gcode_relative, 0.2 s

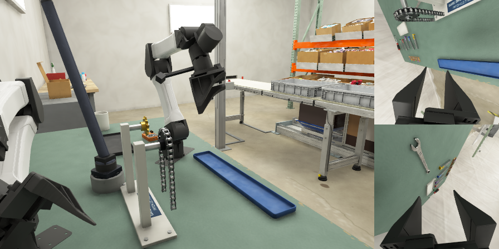R 278 -319 129, 87 20 -44, 16 74 65, 75. L 260 125 249, 49 -44 -76, -30 73 -61, 45. Camera 592 -509 401, -49 83 -27, 87 50 -3

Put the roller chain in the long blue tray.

T2 G91 G1 X-1.8 Y-30.0 Z8.0 A8.1 B-4.3 C-10.9 S45.0
